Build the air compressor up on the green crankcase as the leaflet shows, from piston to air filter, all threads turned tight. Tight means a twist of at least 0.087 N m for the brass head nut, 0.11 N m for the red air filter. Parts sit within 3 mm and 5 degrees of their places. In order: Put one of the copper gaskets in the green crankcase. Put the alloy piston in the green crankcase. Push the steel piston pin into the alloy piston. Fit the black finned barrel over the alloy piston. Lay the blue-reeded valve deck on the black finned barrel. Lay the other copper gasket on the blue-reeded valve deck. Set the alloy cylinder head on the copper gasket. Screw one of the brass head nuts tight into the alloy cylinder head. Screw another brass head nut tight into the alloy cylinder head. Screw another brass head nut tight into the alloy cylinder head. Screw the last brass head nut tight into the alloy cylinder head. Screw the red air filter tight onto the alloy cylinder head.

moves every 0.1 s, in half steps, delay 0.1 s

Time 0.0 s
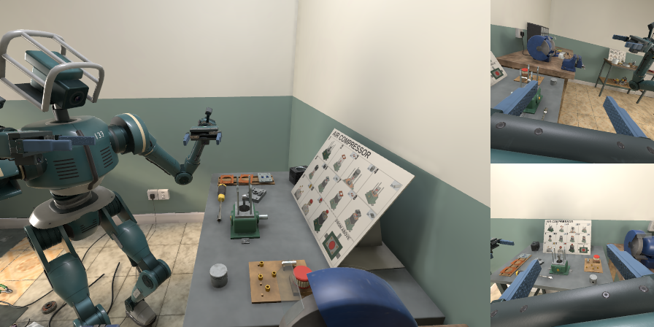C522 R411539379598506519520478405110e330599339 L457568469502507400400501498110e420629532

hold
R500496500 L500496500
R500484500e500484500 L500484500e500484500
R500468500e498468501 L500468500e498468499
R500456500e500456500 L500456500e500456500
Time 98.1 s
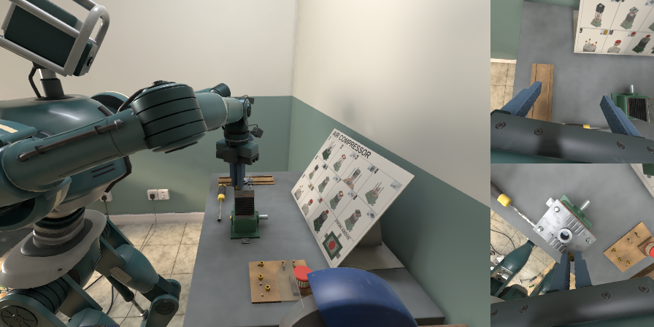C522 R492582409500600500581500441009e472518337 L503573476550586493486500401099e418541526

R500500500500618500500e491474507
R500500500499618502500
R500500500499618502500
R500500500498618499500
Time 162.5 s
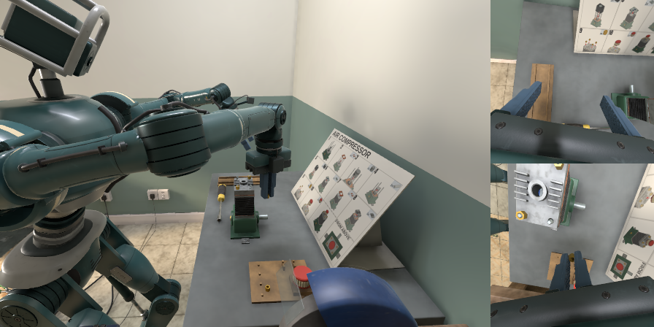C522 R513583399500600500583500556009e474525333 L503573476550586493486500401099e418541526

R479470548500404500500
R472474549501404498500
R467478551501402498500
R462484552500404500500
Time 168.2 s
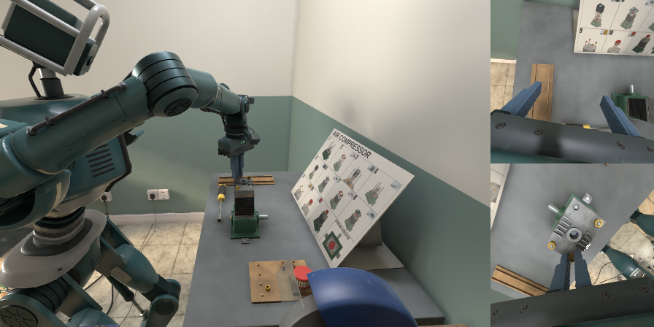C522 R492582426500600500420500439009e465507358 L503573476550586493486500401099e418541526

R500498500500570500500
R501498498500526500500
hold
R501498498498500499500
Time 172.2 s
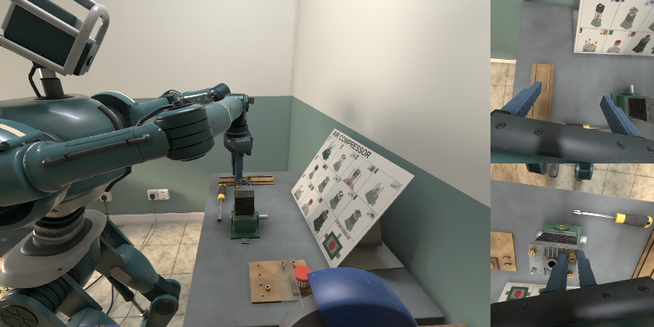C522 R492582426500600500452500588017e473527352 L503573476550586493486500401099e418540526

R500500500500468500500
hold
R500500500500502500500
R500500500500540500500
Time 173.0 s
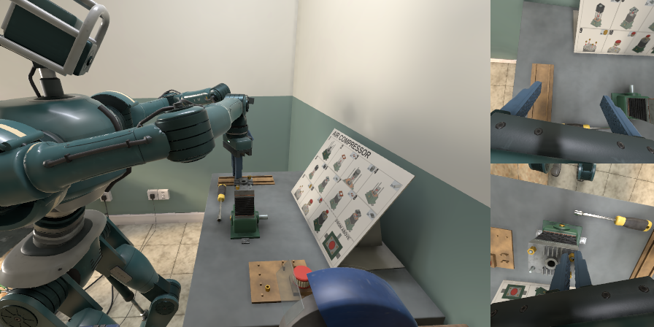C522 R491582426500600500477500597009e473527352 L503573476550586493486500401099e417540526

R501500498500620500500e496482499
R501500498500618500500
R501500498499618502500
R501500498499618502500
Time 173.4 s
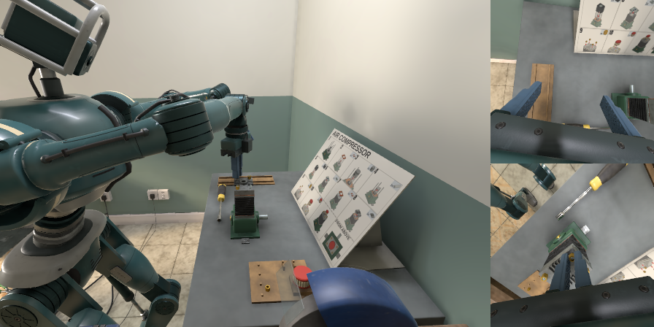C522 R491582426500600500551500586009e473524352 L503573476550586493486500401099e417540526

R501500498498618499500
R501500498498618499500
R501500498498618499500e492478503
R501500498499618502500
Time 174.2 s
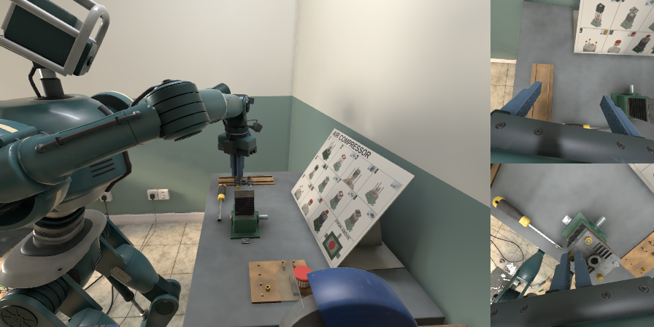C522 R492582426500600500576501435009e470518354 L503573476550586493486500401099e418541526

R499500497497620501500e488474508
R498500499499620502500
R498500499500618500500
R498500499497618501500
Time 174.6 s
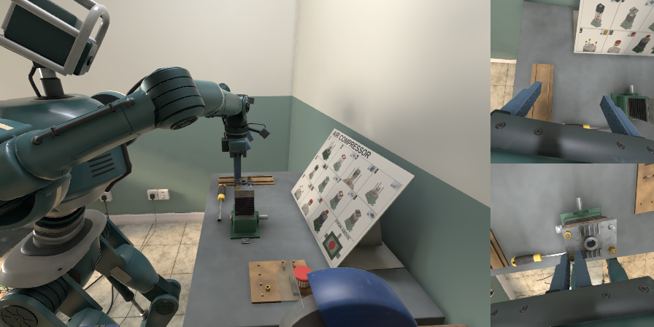C522 R492582426500600501499501400009e468513355 L503573476550586493486500401099e418540526

R498500499497618501500
R500500500497618501500
R500500500500616500500
R500500500500578500500
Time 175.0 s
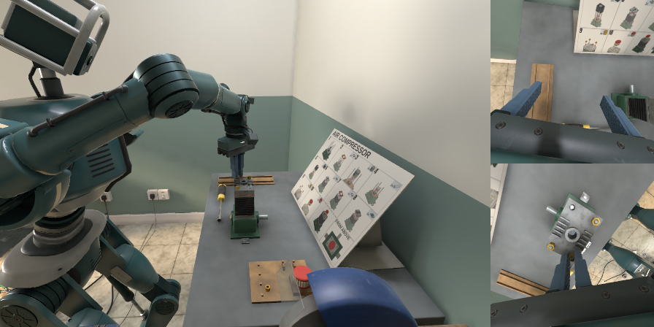C522 R492582426500600500423500437009e466509357 L503573476550586493486500401099e418540526

R500500500500532500500
hold
hold
R500500500500500500508
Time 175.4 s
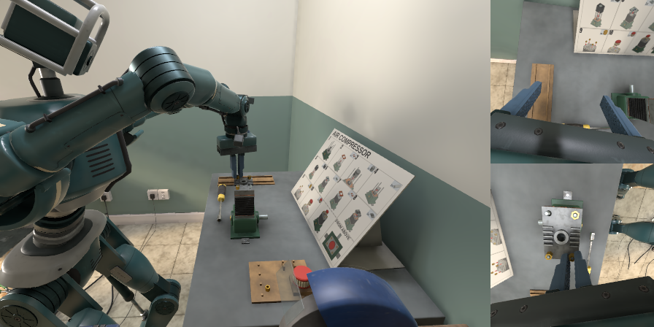C522 R492582426500600500405500467009e464507358 L503573476550586493486500401099e417540526

hold
hold
hold
R500500500500496500500
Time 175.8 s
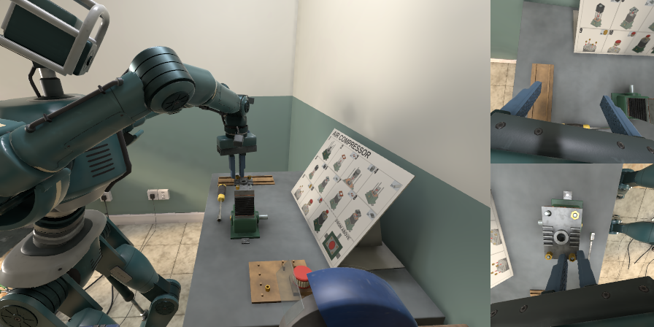C522 R492582426500600500405500467017e464507358 L503573476550586493486500401099e417540526

R500498500500460500500
R500498500500416500500
R501498498500390500500
R500500500500384500500
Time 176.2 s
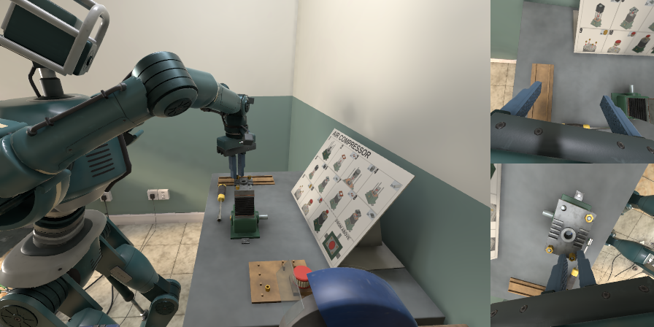C522 R492582425500600500434500425017e466510356 L503573476550586493486500401099e417540526

R500500500500382500500e509518493
R500500500500382500500
R500500500501382498500
R500502500501382498500
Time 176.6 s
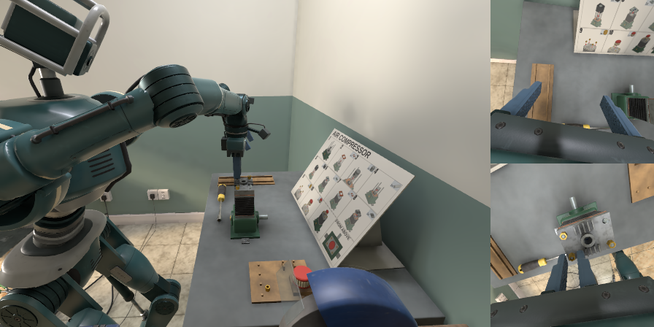C522 R492582425500600500505500400017e468513355 L503573476550586493486500401099e417541526

R500500500500382500500
R500500500500382500500
R500500500502382501500
R498502499500382500500
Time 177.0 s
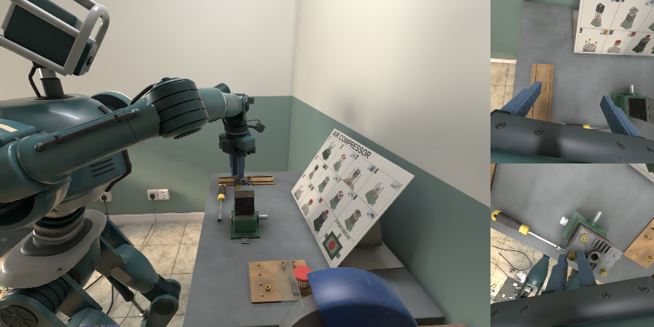C522 R492582425500600500579500439017e470518354 L503573476550586493486500401099e417541526

R500500500500382500500
R500500500500382500500
R500500500502382501500e503510497
R500500500500382500500
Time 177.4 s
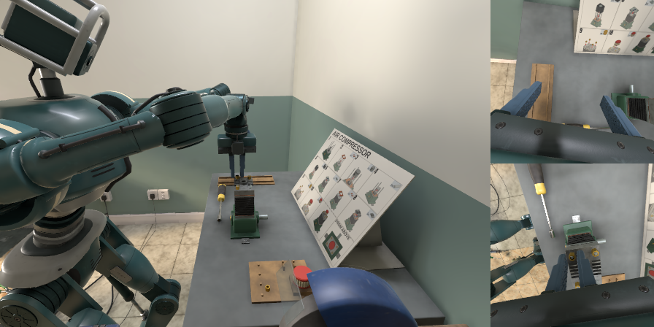C522 R491582425500600500595500532017e472522353 L503573476550586493486500401099e417541526

R500500500500380500500
R499500502500380500500
R500500500502382501500
R500500500502382501500
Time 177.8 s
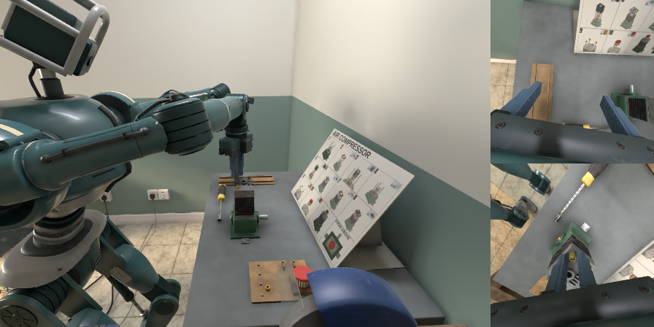C522 R491582426500600500546500589017e472524353 L503573476550586493486500401099e418541526

R500502500500382500500
R500500500501382498500
R500500500501384498500
R500502500500386500489
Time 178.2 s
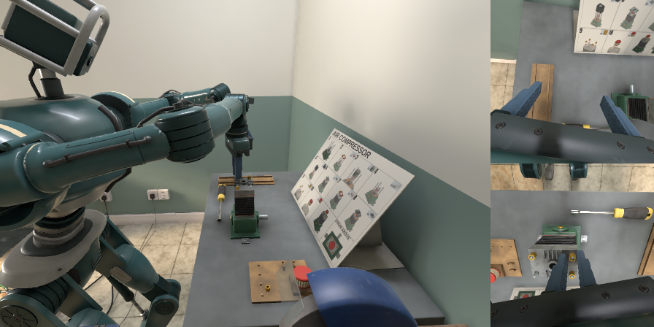C522 R492582425500600500452500588017e473528352 L503573476550586493486500401099e418541526

R500502500500422500500
R500502500500466500500
hold
R500502500500504500500
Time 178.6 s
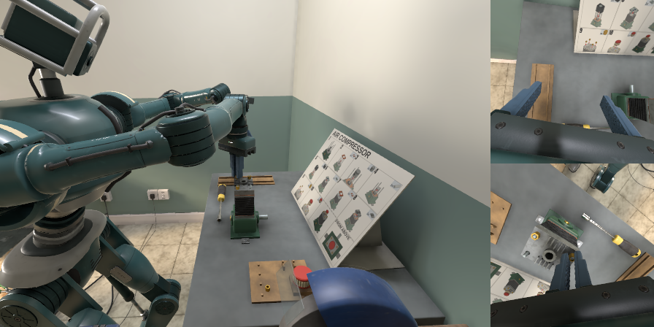C522 R491582426500600500424500565009e474529352 L503573476550586493486500401099e418541526

R500502500500540500500
R500502500500586500504e497484501
R500502500499610502500
R500502500499616502500
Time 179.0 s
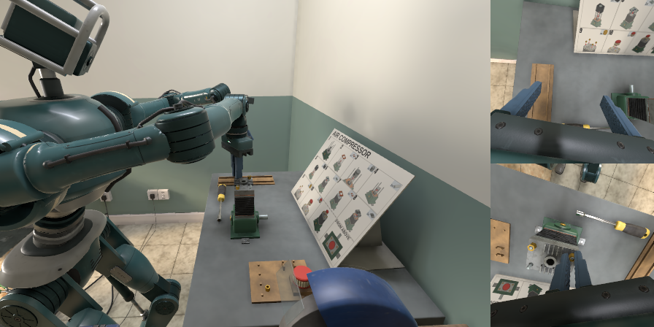C522 R491582426500600500457500590009e473528352 L503573476550586493486500401099e418541526

R501502498500618500500
R501502498498620499500
R501502498497618501500
R501502498499618502500
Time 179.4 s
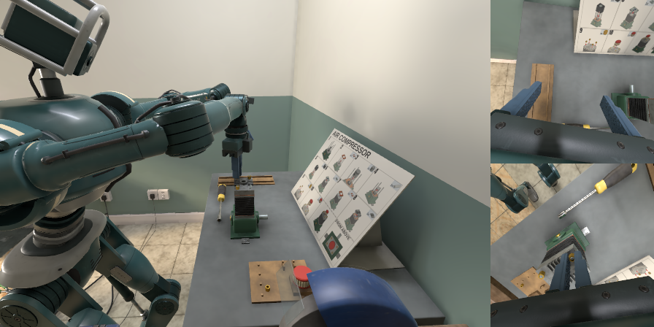C522 R491582426500600500541500591009e473525352 L503573476550586493486500401099e417541526

R501502498500618500500
R501502498498618499500
R501502498497618501500e494480504
R501502498497618501500
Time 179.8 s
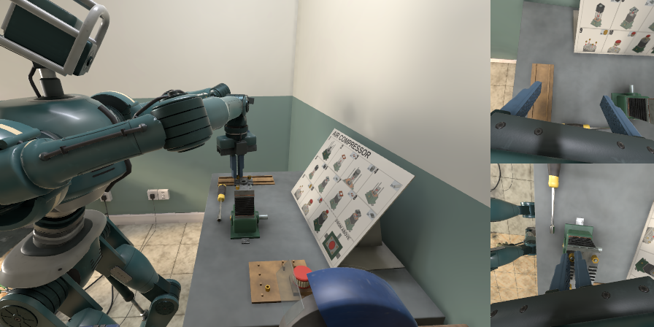C522 R492582426500600500599500516009e472522353 L503573476550586493486500401099e418540526

R501502498498618499500
R499502497498618499500
R499502497500616500500
R499502497499616502500
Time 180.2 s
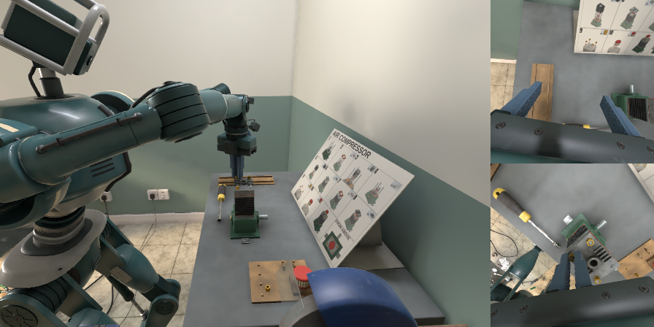C522 R492582426500600500582500443009e471519353 L503573476550586493486500401099e417540526

R499502497499618502500
R499502497497618501500e487474510
R499500497497618501500
R499500497497618501500
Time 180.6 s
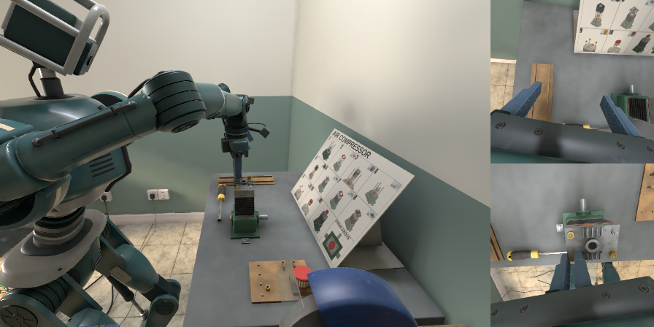C522 R492582426500600501510501401009e469515354 L503573476550586493486500401099e417540526

R498500499497618501500
R498500499497618501500
R498500499500620500500
R500500500500616500500
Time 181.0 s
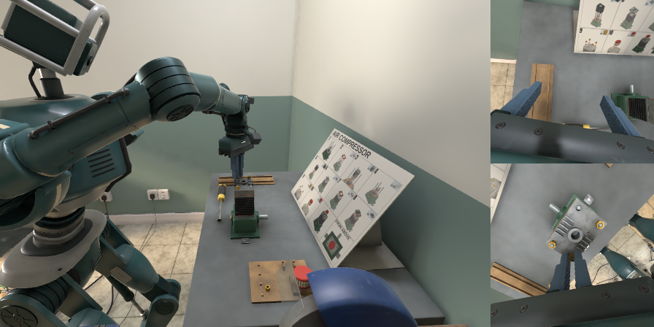C522 R492582425500600500423500436009e466509357 L503573476550586493486500401099e418541526

R500500500499580502500
R500500500499532502500
hold
hold
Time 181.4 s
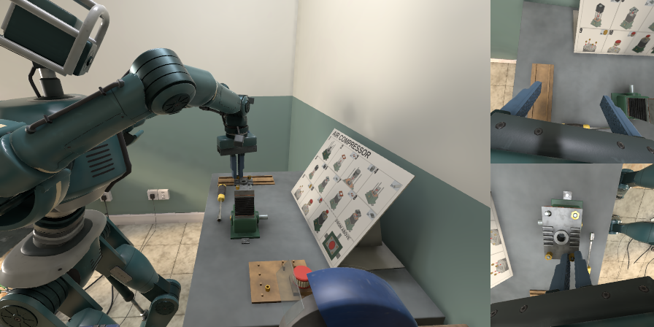C522 R492582425500600500405500468009e465507358 L503573476550586493486500401099e418541526

R500500500500500500510
R500500500500500500508
hold
hold
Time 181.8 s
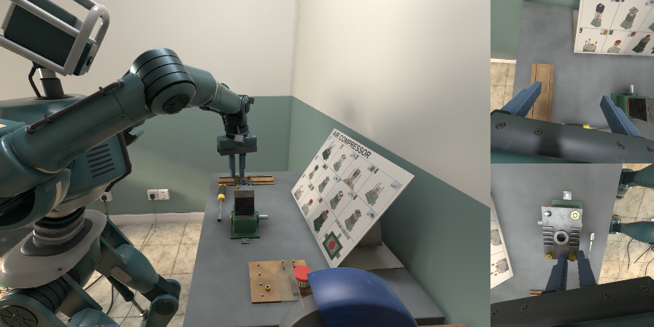C522 R492582425500600500405500468017e465507358 L503573476550586493486500401099e418541526

R500500500500482500500
R500498500500438500500
R500498500501400498500
R500498500501384498500
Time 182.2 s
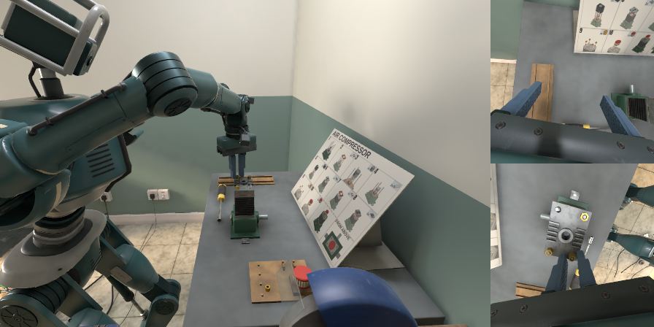C522 R492582426500600500419500441017e466508357 L503573476550586493486500401099e418541526

R501500498500380500500
R500500500500382500500
R500502500500382500500
R500500500500384500500e507516494
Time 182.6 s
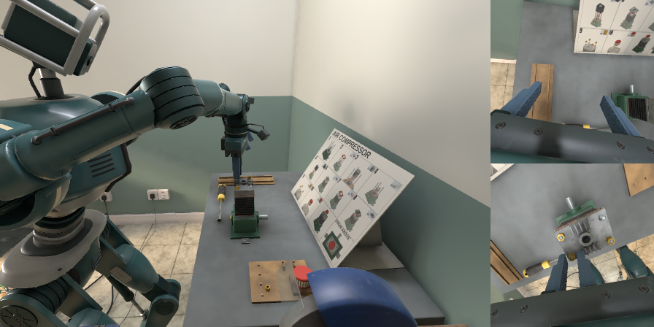C522 R492582425500600500494500400017e468513355 L503573476550586493486500401099e417541526

R500500500503382499500
R500500500503382499500
R500500500500382500500
R500500500500380500500
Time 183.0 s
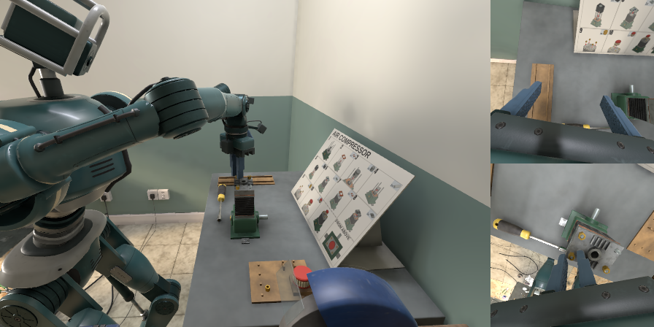C522 R492582425500600501572500430017e470517353 L503573476550586493486500401099e417541526

R499500502500382500500
R500502500500382500500
R500500500501380498500
R500500500501382498500
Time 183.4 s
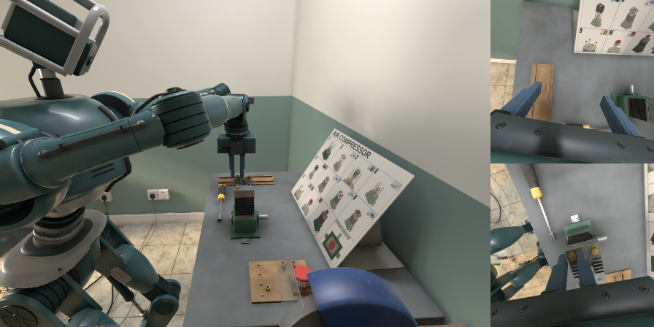C522 R492582425500600500599500511017e472522353 L503573476550586493486500401099e418541526

R500500500500382500500e503510499
R500502500499382502500
R500500500500382500500
R500500500502382501500
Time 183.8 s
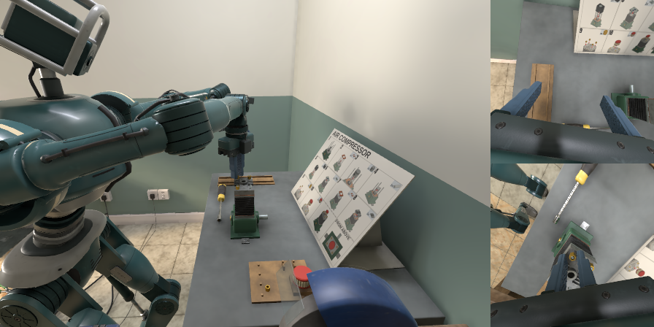C522 R492582426500600500546500589017e473525352 L503573476550586493486500401099e418541526

R500500500500384500500
R500500500500382500500
R499500502500382500500
R500502500500382500500
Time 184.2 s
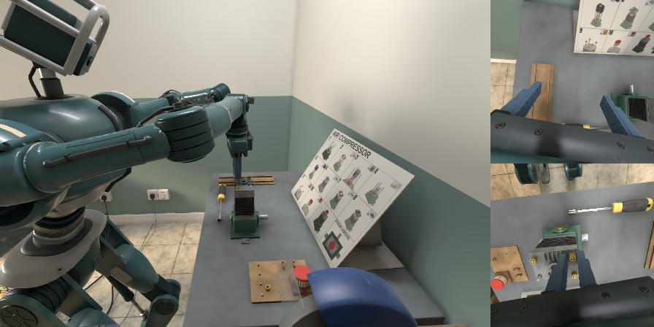C522 R492582426500600500462500593017e473528352 L503573476550586493486500401099e418541526

R500502500500398500489
R500502500500444500500
R500502500500482500500
hold
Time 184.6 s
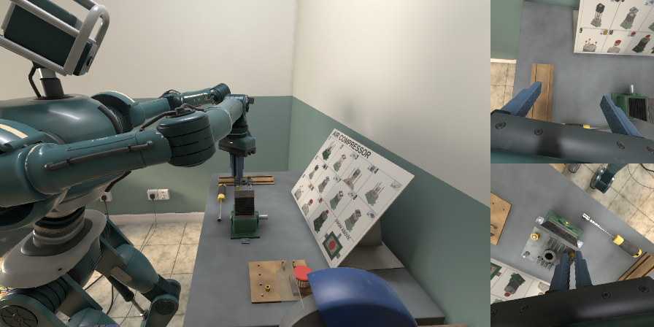C522 R491582426500600500425500566009e474530352 L503573476550586493486500401099e418541526

R500502500500518500500
R500502500500564500500e498488499
R500502500500602500500
R500502500500616500500
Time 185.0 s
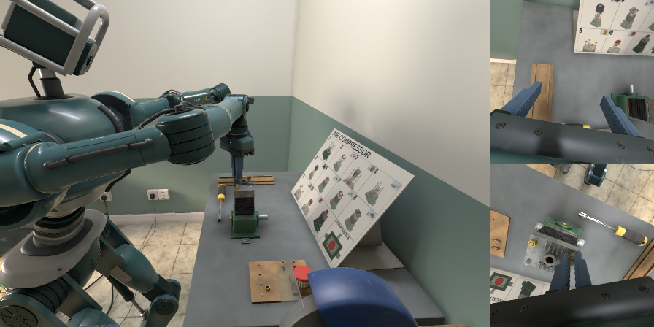C522 R491582426500600500447500585009e473529352 L503573476550586493486500401099e418540526

R500502500500618500500
R501502498500618500500
R501502498500620500500
R501502498499620502500
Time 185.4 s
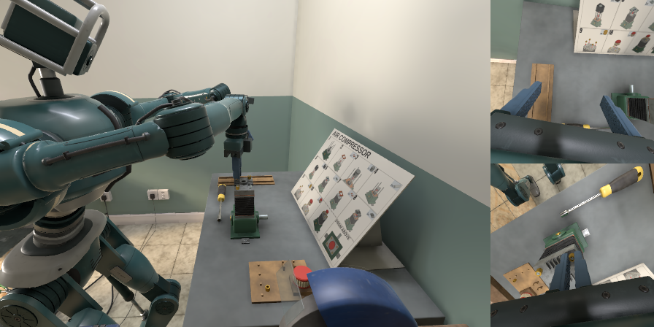C522 R491582426500600500531500595009e473526352 L503573476550586493486500401099e417540526

R501502498499618502500
R501500498497618501500e494482504
R501500498498618499500
R501500498498618499500
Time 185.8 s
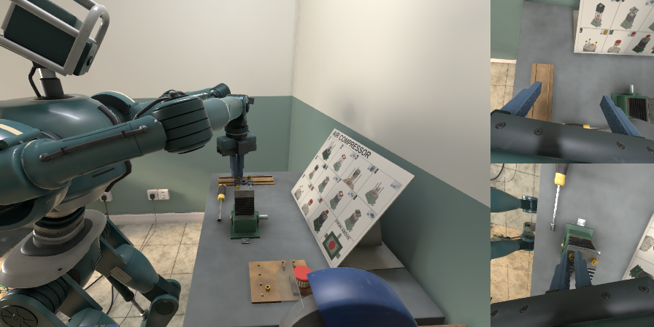C522 R492582426500600500596500527009e472523353 L503573477550586493486500401099e417541526

R501500498500618500500
R501500498500618500500
R501500498499620502500e492478503
R501500498497620501500
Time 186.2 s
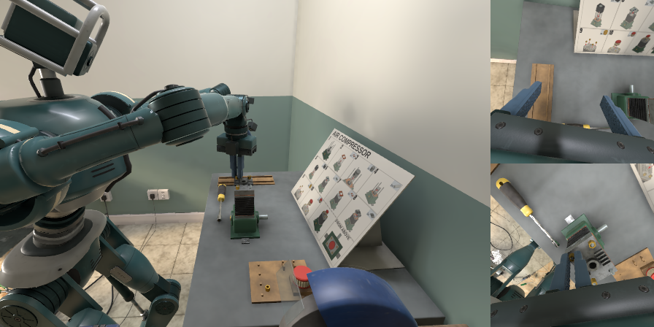C522 R492582426500600501583501444009e471519353 L503573476550586493486500401099e418541526

R499500497497618501500
R499500497498618499500
R499500497498618499500
R499500497500618500500
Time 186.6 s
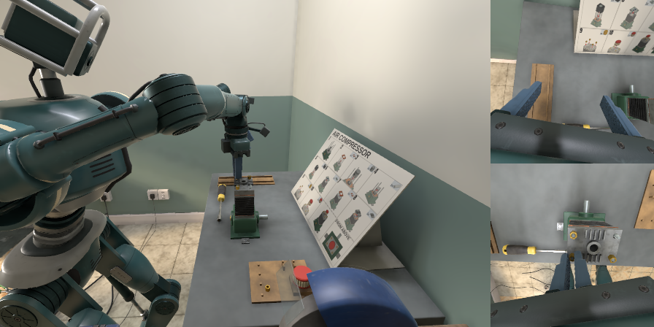C522 R492582426500600500510500400009e469515354 L503573476550586493486500401099e418541526

R499500497499618502500
R499500497499618502500
R500500500497618501500
R500500500497618501500e483472517
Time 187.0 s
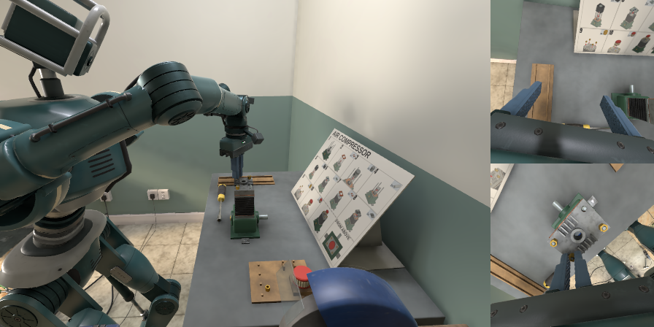C522 R492582426500600500430500429009e467511356 L503573476550586493486500401099e418541526

R500500500498600499500
R500500500500556500500
hold
hold
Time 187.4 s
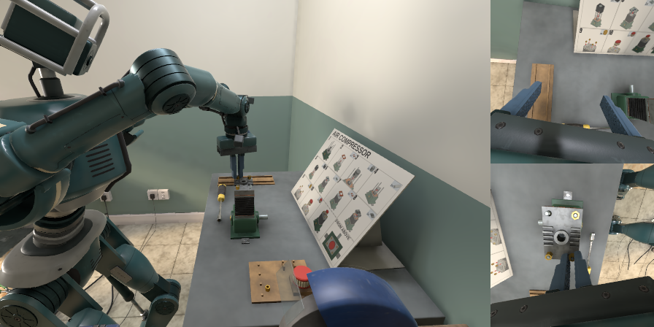C522 R492582425500600501405500468009e465507358 L503573476550586493486500401099e418540526

R500500500498498499508
hold
R500500500500500500500
hold
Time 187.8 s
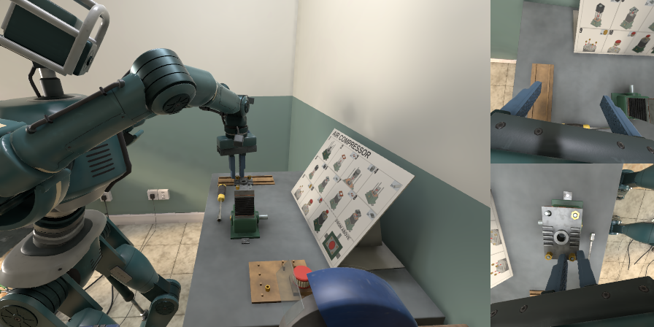C522 R492582426500600500406500467017e465507358 L503573476550586493486500401099e417540526

R500500500500496500500
R500500500500460500500
R500498500500416500500
R501498498500390500500
